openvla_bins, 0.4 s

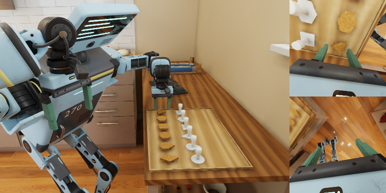R -193 47 533, 2 92 40, -50 36 -79, 110. L 95 62 1105, 3 91 40, -100 3 -1, 60. Base. Camera 549, -2 -92 -40

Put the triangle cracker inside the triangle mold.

128 128 128 128 128 128 255 128 137 132 128 128 128 133 128 128 128
